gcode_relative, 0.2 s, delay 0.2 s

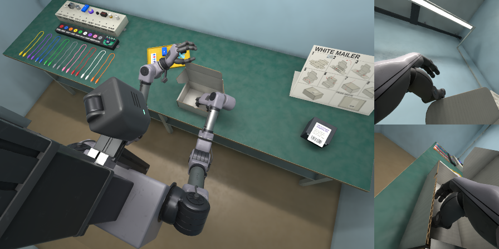R 588 -40 23, 6 16 -99, 18 97 17, 50, tips 16 14 124, 23 79 125, 5 80 125, -11 40 66, -27 38 59. L 689 42 347, 53 -83 -20, -26 7 -96, 42, tips 17 -23 124, 23 -79 125, 5 -80 125, -11 -40 66, -27 -38 59. Base. Camera 81 -269 1109, 31 23 -92, 39 -91 -10

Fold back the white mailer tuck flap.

T1 G91 G1 X0.0 Y0.0 Z0.0 A0.0 B0.0 C0.0 S53.2
T1 M100 (thumb) -1.1 1.1 0.3
T2 G91 G1 X-14.1 Y0.4 Z-17.3 A0.0 B0.0 C0.0 S61.4
T2 M100 (thumb) -2.0 5.3 -0.1
